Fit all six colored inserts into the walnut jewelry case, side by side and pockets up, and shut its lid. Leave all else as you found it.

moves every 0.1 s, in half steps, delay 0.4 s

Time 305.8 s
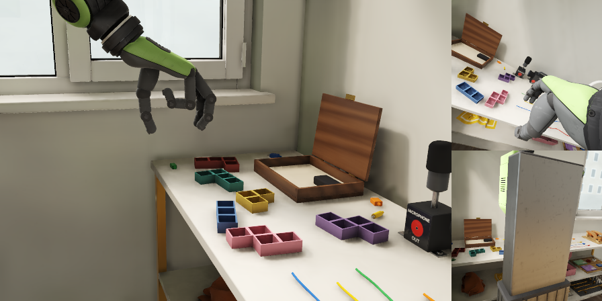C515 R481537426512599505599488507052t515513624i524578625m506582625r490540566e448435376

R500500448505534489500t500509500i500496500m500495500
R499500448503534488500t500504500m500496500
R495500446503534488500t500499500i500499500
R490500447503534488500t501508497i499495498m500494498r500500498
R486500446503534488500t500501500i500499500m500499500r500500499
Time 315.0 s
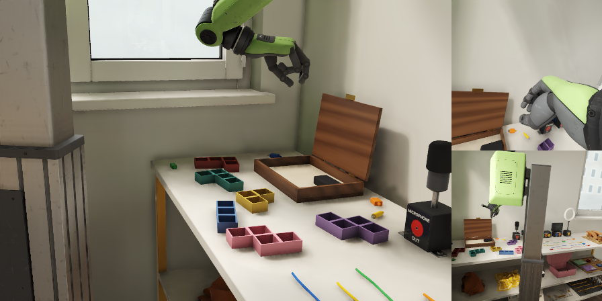C515 R540529521550584522585457469013t515533624i523561626m506561626r490540566e531461470

R500578463510530517500
R489580466510532517500
R477580471510532517500
R470580475507530519500
R460582480505530518500
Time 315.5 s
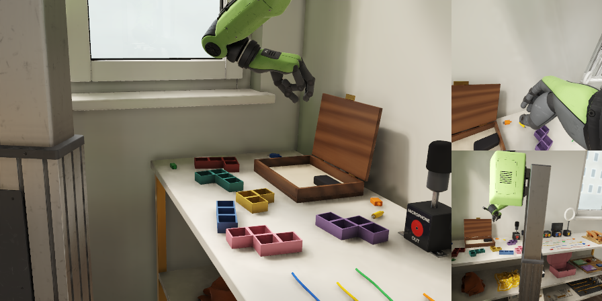C515 R543542514546587518580468450013t515533624i523561626m506561626r490540566e523476458

R451582484505530520500
R442582492503530520500
R436580498500530521500
R434578504498530520500
R438572507497528518500
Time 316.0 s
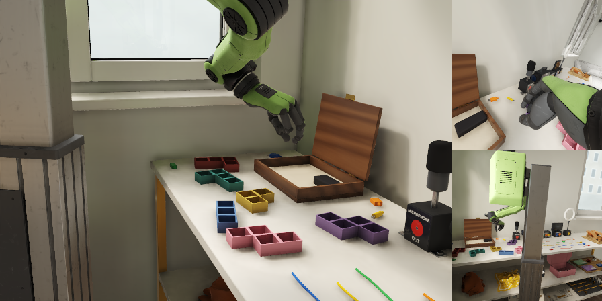C515 R535565507535593512566485426013t515533624i523561626m506561626r490540566e505499452

R456560508496520513500
R477548506497512510500
R491528502
R496510499
hold
